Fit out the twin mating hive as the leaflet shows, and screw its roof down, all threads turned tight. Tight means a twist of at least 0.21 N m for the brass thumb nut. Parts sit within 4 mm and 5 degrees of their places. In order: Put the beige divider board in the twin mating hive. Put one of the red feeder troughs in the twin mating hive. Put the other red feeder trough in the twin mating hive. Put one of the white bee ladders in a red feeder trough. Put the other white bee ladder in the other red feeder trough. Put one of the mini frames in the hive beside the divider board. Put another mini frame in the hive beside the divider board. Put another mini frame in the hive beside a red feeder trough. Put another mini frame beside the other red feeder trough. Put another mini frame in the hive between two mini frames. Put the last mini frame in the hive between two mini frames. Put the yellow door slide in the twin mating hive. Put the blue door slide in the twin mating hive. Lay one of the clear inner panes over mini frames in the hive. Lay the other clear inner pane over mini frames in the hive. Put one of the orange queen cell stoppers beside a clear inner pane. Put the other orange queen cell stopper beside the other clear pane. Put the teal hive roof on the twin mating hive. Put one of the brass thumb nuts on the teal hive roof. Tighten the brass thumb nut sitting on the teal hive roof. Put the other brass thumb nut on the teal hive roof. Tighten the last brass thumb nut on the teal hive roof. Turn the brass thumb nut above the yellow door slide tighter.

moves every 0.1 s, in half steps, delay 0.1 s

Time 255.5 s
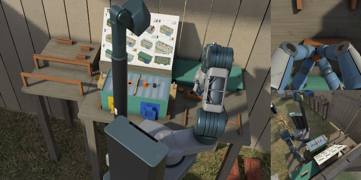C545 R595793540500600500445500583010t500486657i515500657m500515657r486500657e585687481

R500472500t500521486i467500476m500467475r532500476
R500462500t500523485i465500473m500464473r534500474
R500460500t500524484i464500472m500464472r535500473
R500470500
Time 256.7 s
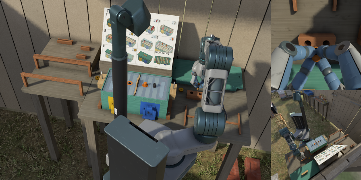C545 R587777540500600500444500583009t500486656i514500656m500514656r486500656e581681474

R425424494
R422428495
R419434495
R412446495
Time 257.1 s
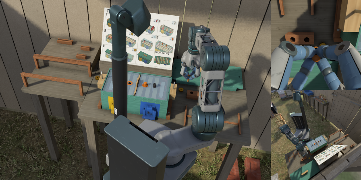C545 R571760539501600500444500583009t500486656i514500656m500514656r486500656e575677469

R403460493
R399474493
R396484493
R396488493
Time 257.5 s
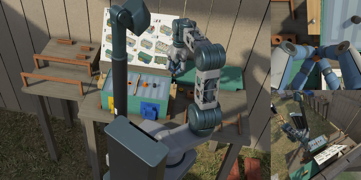C545 R551751537501600500444501583009t500486656i514500656m500514656r486500656e570676469

R394490492
R394490492
R393490494
R393494494
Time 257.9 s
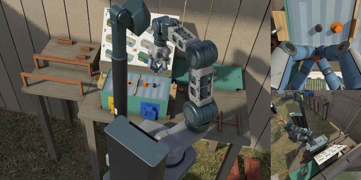C545 R528749536501600500444501583009t500486656i514500656m500514656r486500656e562676473

R396504493
R402520492e453518530
R410536494502502501500e454518526
R435542494
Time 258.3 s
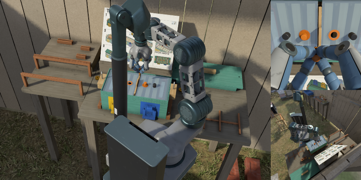C545 R506750535501600499444501583009t500486656i514500656m500514656r486500656e552678480

R455538497t500523485m500463471r535500472
R478522499
hold
hold
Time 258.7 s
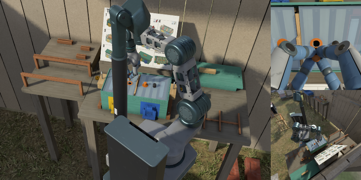C545 R495757534501600500445500584009t500486656i514500656m500514656r486500656e545680484

hold
hold
R502516501
R502532501
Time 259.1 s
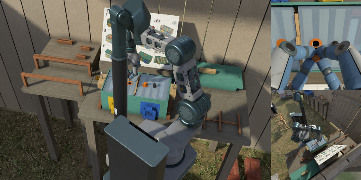C545 R495757534500600500445500583009t500486656i514500656m500514656r486500656e545680484

R502540501
R501540498
R501534498
R500526500
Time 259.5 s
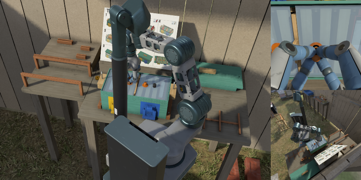C545 R496765534500600500445500583009t500486656i514500656m500514656r486500656e545681485

R500514500
hold
hold
hold
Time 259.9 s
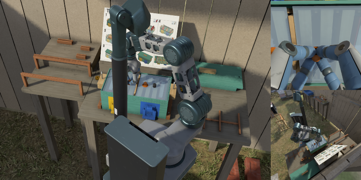C545 R496768534500600500445500583009t500486656i514500656m500514656r486500656e544682485

Rt500517489i471500480m500471479r528500480
Rt500506497i490500495m500489495r510500495
Rt500499500i501500500m500501500r499500500
Rt500497500i503500500m500503500r497500500
Rt500495500i505500500m500505500r495500500
Rt500482500i518500500m500518500r482500500
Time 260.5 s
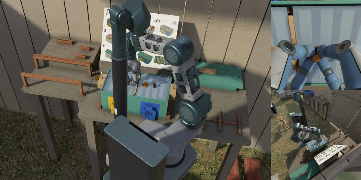C545 R496768534500600500445500583015t500484656i517500657m500517657r483500657e544682485

Rt500482501i519500500m500519500r481500501
Ri514500500m500514500r486500501
Rm500506500
hold
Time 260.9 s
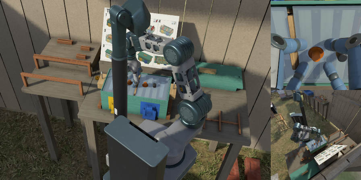C545 R496768534500600500445500583050t500465657i535500657m500535657r466500657e544682485

R502496501
R502476501r499500500
R502456501
R515452506499506502500
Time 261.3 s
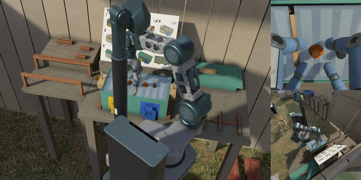C545 R496765534500600500445500583052t500465657i536500657m500536657r465500658e544681485

R532462514500512500500
R552474523500520500500
R566480531500526500500
R582488538498532499500
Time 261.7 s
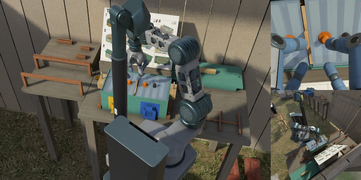C545 R504758538500600500454500589052t500465657i536500657m500536657r464500658e549680483

R592492543500536500500
R597496544500538500500
R598496542500538500500
R597498544501536498500
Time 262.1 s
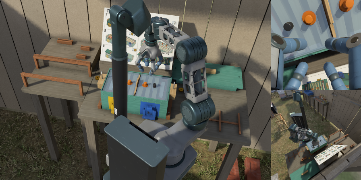C545 R524756547499600500479500598052t500465657i536500657m500536657r464500658e556679484

R597498544501536498500
R597498544500538500500
R597500544500538500500
R597498547501538498500
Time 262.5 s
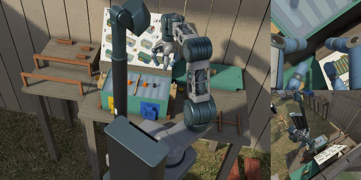C545 R544756556499600500507500600052t500465657i536500657m500536657r464500658e562680486

R596498545501538498500e530522530
R596500545501538498500
R598504542500538500500
R594516544500536500500
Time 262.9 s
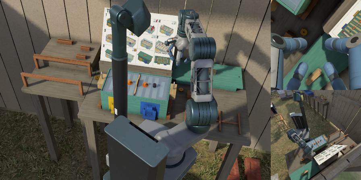C545 R566755565500600500535500594052t500465657i536500657m500536657r464500658e569684493

R592530543501536498500
R589546541501534498500
R586556538501534498500
R583560539501532498500
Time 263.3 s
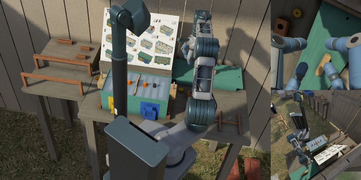C545 R585763574500600499558501582052t500465657i536500657m500536657r464500658e576691502

R582562540501532498500
R580562539501532498500
R579560538501530498500
R566550531503526500500
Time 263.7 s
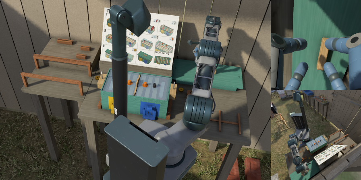C545 R603776582500600499576501565052t500465657i536500657m500536657r464500658e583701512

R549538524503520500500
R528520513501510498500
R508508506501504498500
hold
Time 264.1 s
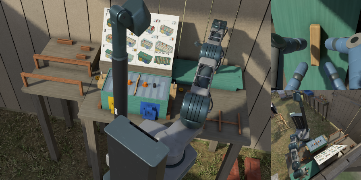C545 R612783586500600499583501556052t500465657i536500657m500536657r464500658e588711519

hold
R498522499
R497546498501500498500
R500550497
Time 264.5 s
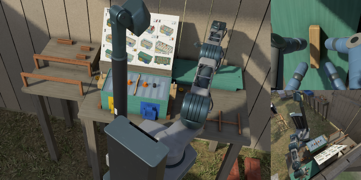C545 R612786586500600500583500555052t500465657i536500657m500536657r464500658e588712519

R498536499
R497520500
hold
hold
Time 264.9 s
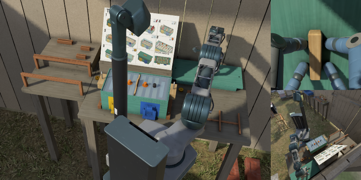C545 R612793586501600500583499555052t500465657i536500657m500536657r464500658e588713519

hold
Rt500511500i489500500m500489500r512500500
hold
Rt500512500i489500500m500489500r512500500
Rt500501500i499500500m500500499r501500499
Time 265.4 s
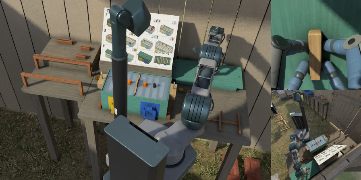C545 R612793586500600500583500555037t500472658i529500657m500528657r472500658e588713519

Rt500510495i486500493m500485493r515500492
Rt500519489i472500484m500471483r529500483
Rt500518490i473500485m500472485r527500485
hold
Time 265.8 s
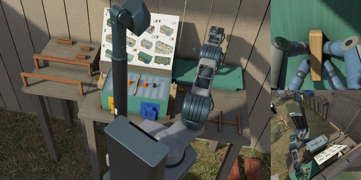C545 R612793586500600500583499555030t500476656i525500656m500525656r476500656e588713519

R501488498
R501474498
R500462500t500517491i472500484m500472484r528500484
R500458500t500516492i474500486m500474486r526500486
R500466500t500519490i470500482m500470482r529500482
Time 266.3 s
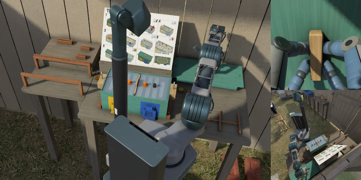C545 R612789586500600500583500555030t500476656i525500656m500525656r476500656e587712518

Rt500521488i467500479m500466479r533500479
Rt500524486i464500476m500463476r536500476
hold
Rt500523487
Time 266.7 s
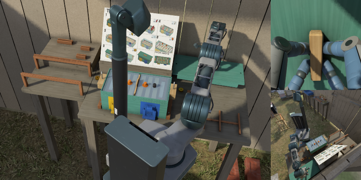C545 R612785586500600500583499555029t500477656i525500656m500525656r477500656e587710518

R498486486e505490486
R496466465
R497448440
R495438429
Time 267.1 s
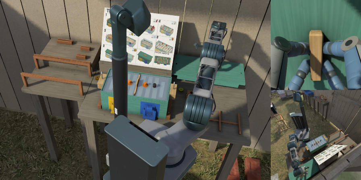C545 R611781581501600500583499555029t500477656i525500656m500525656r477500656e588707515

R493436425
R492434422
R494432421499500502500
R494432421
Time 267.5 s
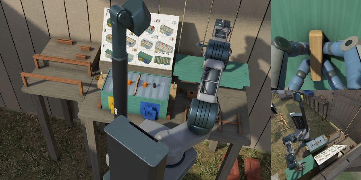C545 R610768565501600501583499555029t500477656i525500656m500525656r477500656e587693499

R494434424
R492434422
R490434423
R487434423
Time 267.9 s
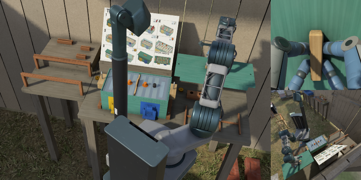C545 R608755549501600501583499555029t500477656i525500656m500525656r477500656e586682482

R472438430
R450446436497498500500
R425458450
R405472470
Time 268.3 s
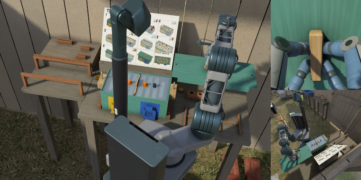C545 R600743534501600500583499556029t500477656i525500656m500525656r477500656e581676466

R393484486499500502500
R389492496
R388496500
R387498502i464501476m501463476r535501477
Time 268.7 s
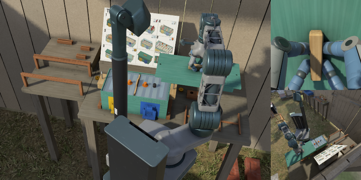C545 R578741531500600500583500556029t500477656i525500656m500525656r477500656e575674459

R387498502i464501476m501463476r535501477
R388498500i464501476m501463476r535501477e485500517
R390496501i464501476m501463476r535501477
R391496500i464501475m501463475r535501477
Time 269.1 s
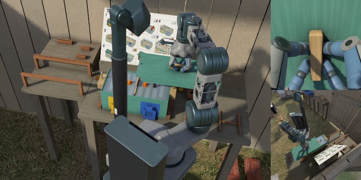C545 R554741532501600500583500556029t500477656i525500656m500525656r477500656e571674461

R388498500i464501475m501463475r535501477
R388498500i464501475m501463475r535501477
R391496500i464501476m501463476r535501477
R391496500i464501476m501463475r535501477
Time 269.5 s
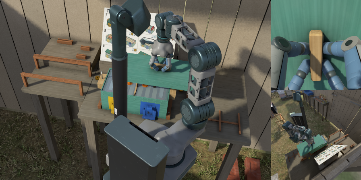C545 R531741532500600500583500556029t500477656i525500656m500525656r476500656e565674467

R397498499i464501476m502463475r535501477
R408498500i464501475m502463475r535501477
R431504499i464501475m502463475r535501477
R456516500i464501475m502463475r535501477
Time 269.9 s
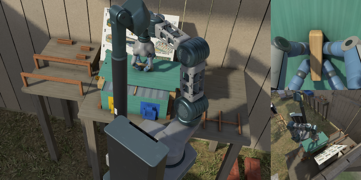C545 R510741532500600500583500556029t500477656i525500656m500525656r477500656e556675475

R476530499i464501476m502463475r535501477
R491540498i464501476m502463475r535501477
R498534499i464501475m502463475r535501477
R503514500i464501475m502463475r535501477
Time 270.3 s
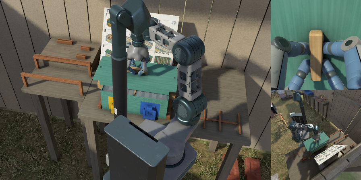C545 R505749532500600500583500556029t500477656i525500656m500525656r476500656e552675478

Ri464501475m502463475r535501477
Ri464501475m502463475r535501477
Ri464501475m502463475r535501477
Ri464501475m502463475r535501477
R501498498i464501475m502463475r535501477
R500502500i464501475m502463475r535501477
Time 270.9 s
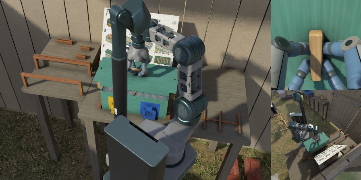C545 R505750532500600500583500556029t500477656i525500656m500525656r476500656e552675478

R500508500i464501475m502463475r535501477
R500512500i464501475m502463475r535501477
R501512498i464501475m502463475r535501477
R501510498i464501475m502463475r535501477
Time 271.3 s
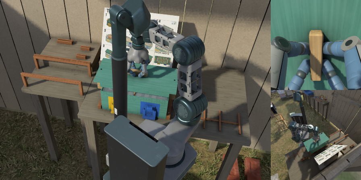C545 R505752532500600500583500556029t500477656i525500656m500525656r476500656e552675478

R501508498i464501475m502463475r535501477
R500504500i464501475m502463475r535501477
Ri464501475m502463475r535501477
Ri464501475m502463475r535501477
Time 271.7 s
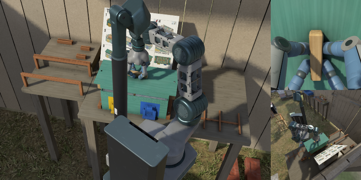C545 R506754532500600500583500556029t500477656i525500656m500525656r476500656e552675478

Rt500522488i464501476m502463475r535501478
R500498500i464501476m502463475r535501478
R500508500i463501476m502463475r535501478
R501516498i463501476m502463475r535501478
R501518498i463501476m502463475r535501478
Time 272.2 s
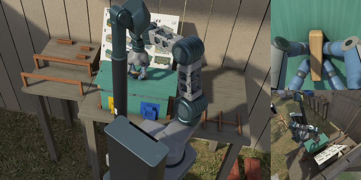C545 R505756532500600500583500556029t500477656i525500656m500525656r476500656e552676479

R500514500i463501475m502463475r535501478
R498506499i463501475m502463475r535501478
Ri463501475m502463475r535501478
Ri463501475m502463475r535501478
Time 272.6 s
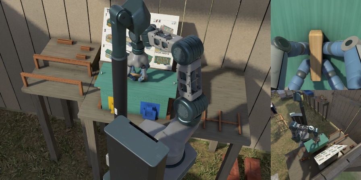C545 R505758532500600500583500556029t500476656i525500656m500525656r476500656e551676479

Ri463501475m502463475r535501478
R500502500t500517492i471501483m502471483r527501485
Rt500506498i489500496m501489496r510500496
Rt500499500i501500500m500501500r499500500
Rt500497500i503500500m500503500r497500500
Rt500495500i504500500m500505500r495500500
Rt500491500i508500500m500508500r491500500
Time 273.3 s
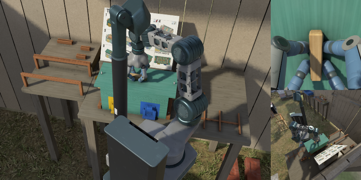C545 R505759532500600500583500556035t500473656i528500656m500528656r473500657e551676479

Rt500490501i509500501m500509501r490500501
Rt500492501i508500501r490500501
R501498498r492500501
R500486500t500497501r496500501
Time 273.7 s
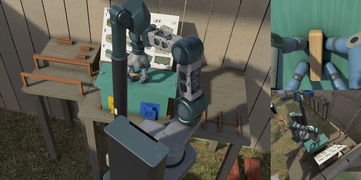C545 R505758532500600500583500556053t500463657i536500657m500536657r464500657e551676479

R500470500t500503499i494500499m500495499r506500499
R500464500t500510497i486500496m500486496r516500496
R500468500t500503499i497500499m500497499r504500499
R500482500t500506499i492500498m500491498r508500498
